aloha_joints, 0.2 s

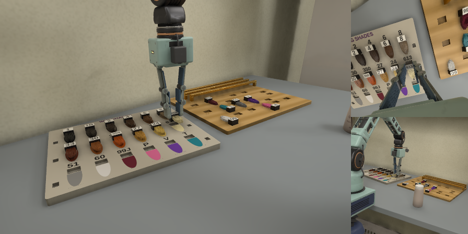R joints -11 40 -5 83 4 58 16, 593 74 61, 0 0 -100, -20 -98 0, 23. Torso joints 352. Base. Camera 156 405 275, 73 -56 -40, -62 -78 -4
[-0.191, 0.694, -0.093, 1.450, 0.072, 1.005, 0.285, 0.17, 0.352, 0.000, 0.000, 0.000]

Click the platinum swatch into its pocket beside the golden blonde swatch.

[-0.191, 0.701, -0.090, 1.458, 0.074, 0.986, 0.282, 0.00, 0.352, 0.000, 0.000, 0.000]
